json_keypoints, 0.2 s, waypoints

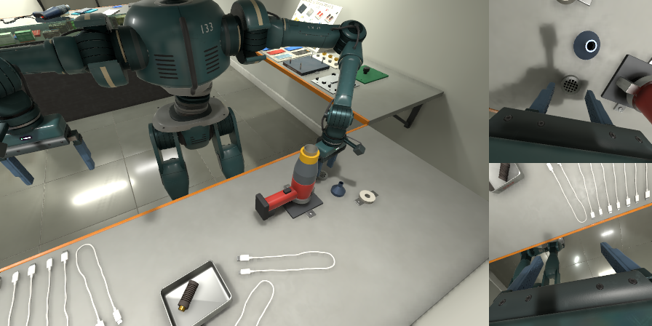R 333 -347 268, 0 0 -100, 0 -100 0, 110. L 368 362 43, -1 1 -100, 26 -97 -1, 58. Base. Camera 824 -105 642, -67 26 -69, 37 93 -1
{"right": {"points": [332.6, -347.3, 388.4, 332.7, -282.3, 268.4, 332.7, -412.3, 268.5]}, "left": {"points": [369.8, 361.5, 163.1, 378.4, 324.4, 42.7, 358.2, 400.0, 43.5]}, "base": [0.0, 0.0, 0.000]}

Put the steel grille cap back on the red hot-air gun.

{"right": {"points": [332.3, -347.2, 387.9, 332.3, -282.3, 267.9, 332.4, -412.3, 267.9]}, "left": {"points": [369.4, 362.0, 157.2, 378.6, 324.9, 36.8, 358.4, 400.5, 37.5]}, "base": [0.0, 0.1, 0.000]}
